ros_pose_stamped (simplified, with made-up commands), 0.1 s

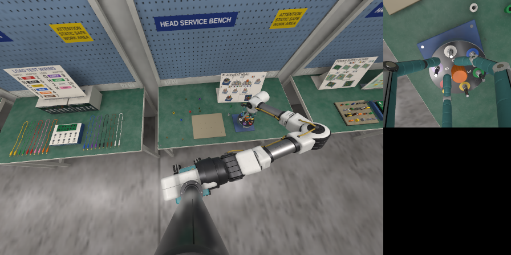R 379 -598 165, 1 -1 -100, 46 -89 1, 28, tips 0 -20 200, 18 10 200, -17 10 199. Base. Camera 28 -27 1180, 35 -9 -93, -26 -96 -1
pose: {position: {x: 0.3790, y: -0.5980, z: 0.1650}, orientation: {x: 0.971, y: 0.239, z: 0.003, w: 0.006}}
gripper: {position: 0.0277}
thumb: {thumb_x: 0.0000, thumb_y: -0.0202, thumb_z: 0.1998}
index: {index_x: 0.0176, index_y: 0.0102, index_z: 0.1996}
middle: {middle_x: -0.0174, middle_y: 0.0102, middle_z: 0.1992}
base: {forward: 0.0000, left: 0.0000, turn_left: 0.000}

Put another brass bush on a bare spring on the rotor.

pose: {position: {x: 0.4165, y: -0.5457, z: 0.1511}, orientation: {x: 0.956, y: 0.292, z: 0.004, w: 0.003}}
gripper: {position: 0.0275}
thumb: {thumb_x: 0.0000, thumb_y: -0.0203, thumb_z: 0.1997}
index: {index_x: 0.0178, index_y: 0.0102, index_z: 0.1996}
middle: {middle_x: -0.0175, middle_y: 0.0102, middle_z: 0.1991}
base: {forward: -0.0001, left: -0.0001, turn_left: 0.000}
